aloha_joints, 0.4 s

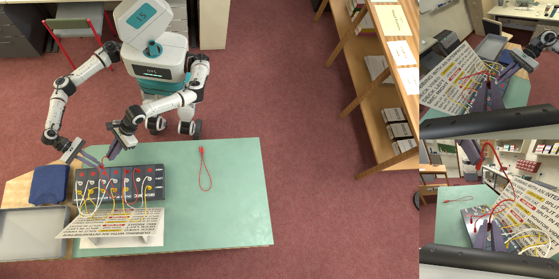R joints 90 38 -77 53 -45 67 -62, 671 -146 209, 28 83 -48, 94 -33 -2, 10. L joints 120 7 -92 51 -70 67 4, 649 -55 353, 49 -47 -73, -69 -73 0, 10. Torso joints 355. Base. Camera 962 401 1507, -37 -3 -93, -15 99 2
[2.096, 0.123, -1.607, 0.890, -1.220, 1.167, 0.070, 0.08, 1.571, 0.658, -1.347, 0.923, -0.786, 1.172, -1.086, 0.08, 0.355, 0.000, 0.000, 0.000]

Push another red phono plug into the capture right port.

[1.980, 0.034, -1.715, 0.917, -1.340, 0.938, 0.245, 0.00, 1.581, 0.664, -1.352, 0.816, -0.822, 1.143, -1.073, 0.00, 0.355, 0.000, 0.000, 0.000]
